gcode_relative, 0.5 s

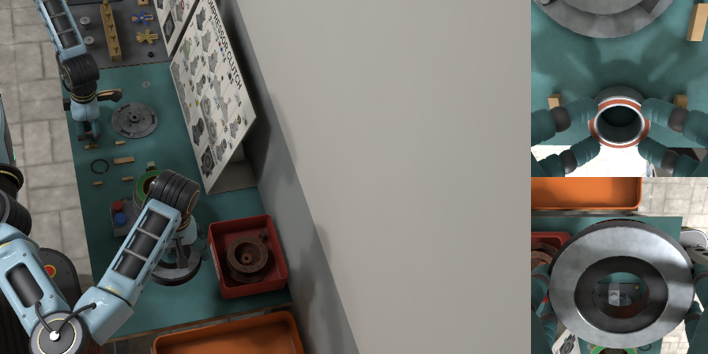R 369 -316 242, 0 0 -100, -100 9 0, 112, tips 19 -63 131, 19 67 130, -19 67 130, -19 -64 131. L 309 196 10, 0 0 -100, -8 -100 0, 30, tips 19 23 109, 19 -23 109, -19 -23 109, -19 23 109. Base. Camera 135 -960 1553, 30 48 -82, 93 -35 13

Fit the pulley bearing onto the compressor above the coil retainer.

T1 G91 G1 X0.0 Y0.0 Z0.0 A0.0 B0.0 C0.0 S99.0
T2 G91 G1 X3.9 Y-11.7 Z64.2 A0.0 B0.0 C-1.0 S14.9
T2 M100 (thumb) 0.0 -2.3 -2.0
T2 M100 (index) 0.0 3.9 -2.9
T2 M100 (middle) 0.0 3.9 -2.9
T2 M100 (ring) 0.0 -3.2 -2.0
